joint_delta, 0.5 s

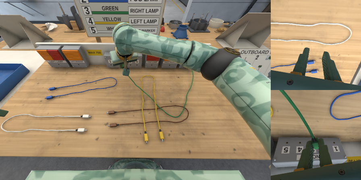R joints 97 6 -81 85 88 -99 88, 596 65 103, 46 17 -87, -35 94 0, 13. L joints 133 112 -101 130 137 -127 54, 323 470 126, 15 -3 -99, 20 98 0, 29. Torso joints 224. Base. Head 0 53. Camera 191 0 428, 60 0 -80, 0 -100 0

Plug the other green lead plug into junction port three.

R481421463360446498629487 L500500500500500500500500
